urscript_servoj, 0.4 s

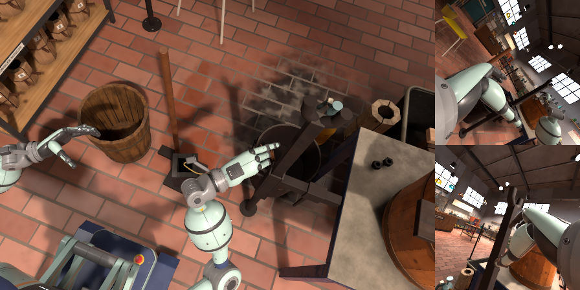R joints 68 38 -29 106 -16 -90 54, 645 -406 942, 72 -46 -52, 28 -49 83, 58, tips 15 -3 124, 15 96 126, 6 44 74, -10 40 66. L joints 35 41 -15 128 72 -40 90, 493 89 849, -1 -100 8, -100 1 -3, 96, tips 15 12 123, 21 -106 124, 4 -106 125, -13 -107 122. Torso joints 14. Camera 291 -354 1719, 39 8 -92, 36 -93 7
servoj([1.1861, 0.6674, -0.5011, 1.8576, -0.2831, -1.5791, 0.9395]) # right
rq_move(101) # right
set_thumb([0.015, -0.003, 0.124]) # right
set_index([0.015, 0.096, 0.126]) # right
set_middle([0.006, 0.044, 0.074]) # right
set_ring([-0.010, 0.040, 0.066]) # right
servoj([0.6181, 0.7158, -0.2692, 2.2363, 1.2653, -0.6963, 1.5680]) # left
rq_move(0) # left
set_thumb([0.015, 0.012, 0.123]) # left
set_index([0.021, -0.106, 0.124]) # left
set_middle([0.004, -0.106, 0.125]) # left
set_ring([-0.013, -0.107, 0.122]) # left
set_torso([0.014])

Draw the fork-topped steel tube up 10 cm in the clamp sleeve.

servoj([1.1885, 0.6342, -0.3681, 1.8469, -0.2692, -1.5624, 1.1161]) # right
rq_move(100) # right
set_thumb([0.016, -0.003, 0.124]) # right
set_middle([0.007, 0.043, 0.074]) # right
servoj([0.6193, 0.7157, -0.2691, 2.2362, 1.2651, -0.6971, 1.5689]) # left
